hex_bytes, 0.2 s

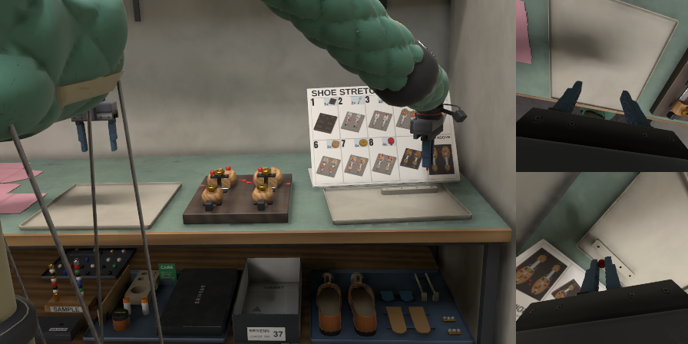R 432 418 1403, 1 100 0, -54 1 -84, 12. L -441 334 1412, 0 100 0, 100 0 -9, 70. Base. Camera 507, -1 29 96, 100 5 0

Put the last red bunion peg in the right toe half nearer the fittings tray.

6498D46E18057FC66EFFF8008008008008008005D0800800800
